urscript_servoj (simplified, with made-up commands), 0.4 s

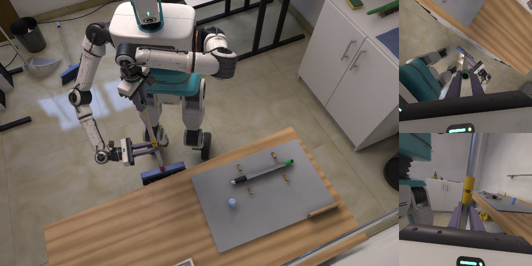R joints 36 26 -68 58 -34 79 -119, 363 8 51, -34 94 -1, 94 34 0, 21. L joints 120 14 -85 94 120 -99 -25, 365 4 390, 1 -1 -100, 95 -32 1, 24. Torso joints 372. Base. Camera 985 326 1309, -49 -8 -87, -12 99 -3
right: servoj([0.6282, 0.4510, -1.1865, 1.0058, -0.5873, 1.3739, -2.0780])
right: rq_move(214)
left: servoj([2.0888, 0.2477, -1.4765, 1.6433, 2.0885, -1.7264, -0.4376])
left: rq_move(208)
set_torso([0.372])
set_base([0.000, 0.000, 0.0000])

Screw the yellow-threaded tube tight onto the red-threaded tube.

right: servoj([0.6265, 0.4462, -1.1864, 0.9964, -0.5852, 1.3805, -2.0834])
right: rq_move(255)
left: servoj([2.0165, 0.2428, -1.3963, 1.6572, 2.0218, -1.7771, -1.3563])
left: rq_move(255)
set_torso([0.374])
set_base([0.000, 0.000, 0.0001])
